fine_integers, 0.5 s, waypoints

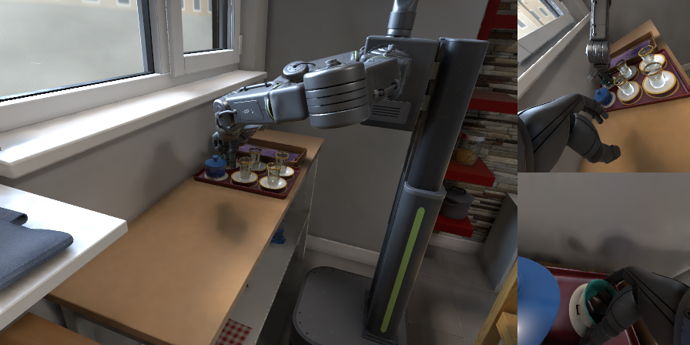R 568 -3 25, 7 -2 -100, 75 -66 7, 81, tips 12 -10 103, 20 89 104, 5 90 105, -8 34 56, -18 33 50. L 432 282 160, 0 -1 -100, -57 82 -1, 44, tips 12 -11 105, 20 -68 105, 6 -67 105, -9 -34 55, -18 -33 50. Base. Camera 92 1026 514, 29 -86 -43, -94 -34 5
56843,-334,2517,28159,12770,863,8060,1216,-1009,10309,2002,8939,10418,540,8971,10479,-842,3356,5564,-1768,3283,4965,43180,28241,16033,-9411,29970,-111,4372,1217,-1112,10459,2001,-6761,10517,579,-6728,10480,-853,-3365,5516,-1815,-3288,4986,0,0,0

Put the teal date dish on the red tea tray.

56790,-470,5799,28023,13001,1055,8060,1273,-1085,10309,2002,8938,10425,534,8992,10476,-852,3368,5501,-1735,3285,4968,43183,28235,16034,-9412,29968,-115,4401,1226,-1165,10459,1997,-6699,10519,573,-6651,10478,-857,-3368,5456,-1792,-3289,4989,-1,11,-2
